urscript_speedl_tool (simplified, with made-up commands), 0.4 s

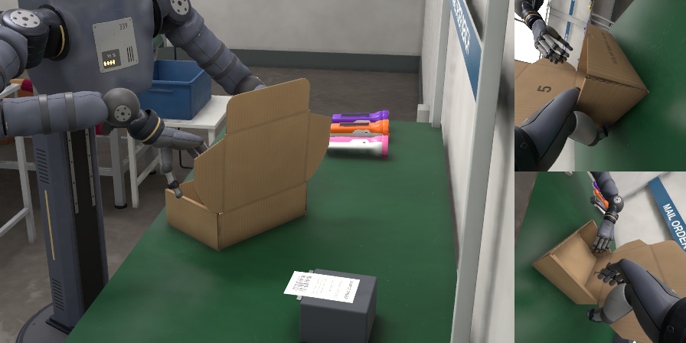R -135 586 1399, 32 92 -21, 70 -8 71, 62, tips 14 8 124, 21 85 126, 4 85 125, -13 86 122, -28 88 109. L 55 696 1573, 32 82 -47, 65 17 74, 24, tips 15 -31 123, 21 -69 125, 4 -70 125, -12 -70 121, -27 -69 109. Base. Camera 1478, 0 37 93, 100 1 0

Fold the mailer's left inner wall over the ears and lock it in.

right: speedl(in_tool([0.000, 0.000, 0.000, 0.00, 0.00, 0.00]), a=5)
right: rq_move(90)
right: set_thumb([0.000, 0.000, 0.000])
right: set_index([0.000, 0.000, 0.000])
right: set_middle([0.000, 0.000, 0.000])
right: set_ring([0.000, 0.000, 0.000])
right: set_little([0.000, 0.000, 0.000])
left: speedl(in_tool([-0.006, 0.005, -0.007, -0.05, 0.03, 0.04]), a=5)
left: rq_move(233)
left: set_thumb([-0.002, 0.001, 0.001])
left: set_index([0.000, 0.000, 0.000])
left: set_middle([0.000, 0.000, 0.000])
left: set_ring([-0.001, 0.004, 0.000])
left: set_little([0.000, 0.000, 0.000])
set_base([0.000, 0.000, 0.002])
